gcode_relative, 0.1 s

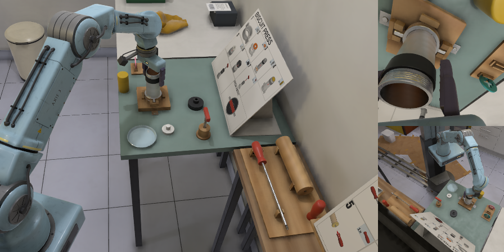R 702 -108 913, 0 0 -100, 46 89 0, 72. Base. Camera -205 -443 1690, 67 11 -74, 26 -96 8

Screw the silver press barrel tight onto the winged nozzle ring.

G91 G1 X-7.5 Y0.5 Z-0.1 A0.0 B-0.1 C11.9 S71.4
